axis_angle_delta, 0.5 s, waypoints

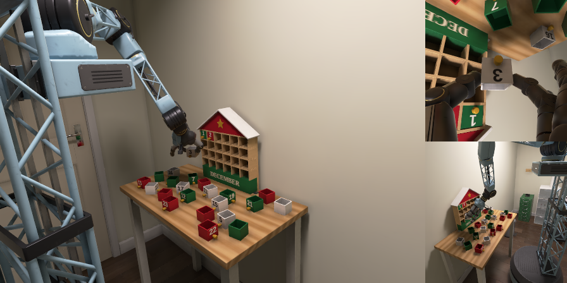R 693 160 191, 64 28 -72, -36 93 4, 45, tips 0 -35 176, 30 98 175, 0 33 178, -30 96 176. Camera -294 -697 562, 78 57 -25, 57 -82 -7

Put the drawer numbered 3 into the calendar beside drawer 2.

position: -1.9 -9.8 6.6; rotation: -0.01 -0.27 -0.96 18.0; gripper: 3.1; thumb: 0.0 1.3 -0.3; index: 0.0 -0.3 0.1; middle: 0.0 -1.8 -0.5; ring: 0.0 -0.1 0.0
